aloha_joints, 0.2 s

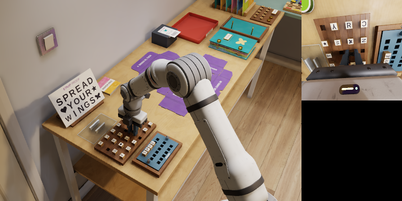R joints 22 44 94 0 41 68, 599 -217 33, 0 0 -100, -100 1 0, 15. Torso joints 478. Base. Camera 99 466 993, 38 -63 -68, -84 -54 2
[0.384, 0.774, 1.641, 0.007, 0.724, 1.187, 0.13, 0.478, 0.000, 0.000, 0.000]

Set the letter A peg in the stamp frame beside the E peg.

[0.384, 0.754, 1.641, 0.007, 0.745, 1.188, 0.00, 0.478, 0.000, 0.000, 0.000]
